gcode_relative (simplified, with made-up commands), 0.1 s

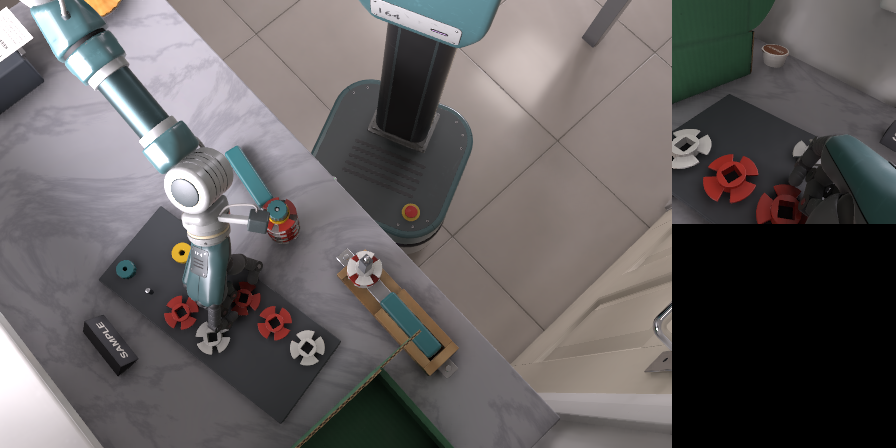R 543 -67 11, 1 43 -90, 100 -4 -1, 29, tips 16 16 107, 16 77 108, 6 44 74, -10 41 65, -22 39 59. Camera 609 119 981, -23 -11 -97, -40 92 -1

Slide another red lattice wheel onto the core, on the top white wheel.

G91 G1 X-0.1 Y-0.2 Z3.9 A0.0 B0.0 C0.0 S14.2
M100 (thumb) 0.2 1.8 -0.3
M100 (index) 0.5 -1.7 -0.6
M100 (middle) 0.0 0.0 -1.0
M100 (ring) 0.0 0.0 -1.6
M100 (little) 0.1 0.8 -1.6
